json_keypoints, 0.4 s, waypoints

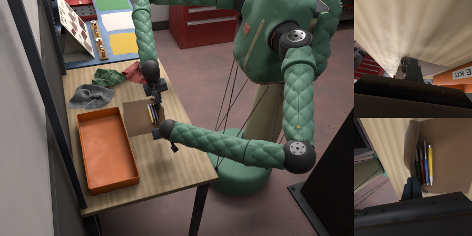R 645 67 940, -20 0 -98, 98 0 -20, 2. L 683 249 897, -3 -60 -80, 100 0 -3, 0. Base. Camera 966 1176 2011, -25 -65 -72, -95 31 5
{"right": {"points": [669.8, 67.0, 1057.7, 634.5, 67.2, 942.4, 656.1, 67.2, 937.9]}, "left": {"points": [686.4, 321.4, 992.5, 693.2, 248.9, 896.6, 673.2, 248.9, 897.3]}, "base": [0.0, 0.0, 0.000]}

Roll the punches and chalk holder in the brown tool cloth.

{"right": {"points": [670.1, 66.9, 1057.8, 635.7, 67.1, 942.4, 655.3, 67.1, 938.3]}, "left": {"points": [722.5, 290.9, 984.6, 726.0, 213.5, 892.4, 705.6, 213.5, 893.9]}}
